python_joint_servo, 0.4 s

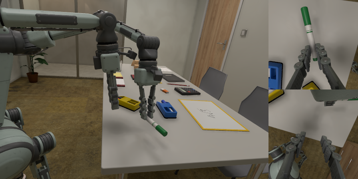R joints 105 -20 -94 43 -76 86 -167, 579 249 124, 10 11 -99, 77 -63 0, 44. L joints -60 135 50 76 116 -68 -5, 671 330 77, 18 -8 -98, -42 -91 0, 14. Torso joints 227. Camera 903 -127 352, -51 79 -35, 81 57 10
right.servo_j([1.833, -0.356, -1.642, 0.756, -1.319, 1.494, -2.912])
right.gripper.move(0.044)
left.servo_j([-1.045, 2.354, 0.870, 1.321, 2.024, -1.185, -0.079])
left.gripper.move(0.014)
torso.move(0.227)

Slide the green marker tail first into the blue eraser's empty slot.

right.servo_j([1.834, -0.356, -1.642, 0.757, -1.319, 1.494, -2.910])
left.servo_j([-1.102, 2.360, 0.919, 1.199, 2.147, -1.301, -0.938])
left.gripper.move(0.000)
